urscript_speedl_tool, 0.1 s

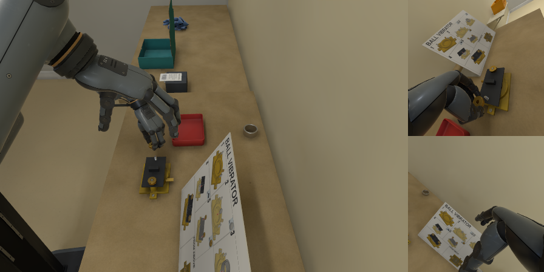R -116 305 369, 0 100 0, 99 0 12, 96, tips 17 -13 122, 29 106 123, 6 107 125, -18 107 121. L -186 675 699, 0 100 0, -72 0 69, 19, tips 17 -29 123, 25 -66 124, 6 -63 124, -13 -42 57. Base. Camera 778, 0 68 74, 100 1 0

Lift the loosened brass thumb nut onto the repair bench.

speedl(in_tool([0.000, 0.000, 0.000, 0.00, 0.00, 0.00]), a=5) # right
rq_move(0) # right
set_thumb([0.000, 0.000, 0.000]) # right
set_index([0.000, 0.000, 0.000]) # right
set_middle([0.000, 0.000, 0.000]) # right
set_ring([0.000, 0.000, 0.000]) # right
speedl(in_tool([-0.041, 0.139, 0.054, 0.00, -0.02, 0.82]), a=5) # left
rq_move(243) # left
set_thumb([-0.009, -0.002, 0.000]) # left
set_index([0.000, 0.000, 0.000]) # left
set_middle([0.000, 0.000, 0.000]) # left
set_ring([-0.002, -0.017, -0.019]) # left
set_base([0.000, 0.000, 0.00])
